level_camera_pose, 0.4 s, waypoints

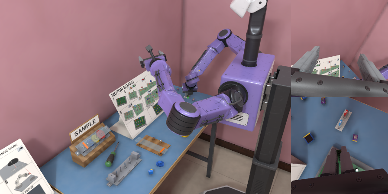R 254 907 1542, -2 85 52, 100 0 5, 12. L 3 488 1218, -21 7 98, 96 -18 22, 94. Base. Camera 987, -2 51 86, 100 4 0
R563727635498585552600500505012 L501622554479507598596482522094 B500500500

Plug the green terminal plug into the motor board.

R558728630517586549595500468006 L501622554479507598596482521094
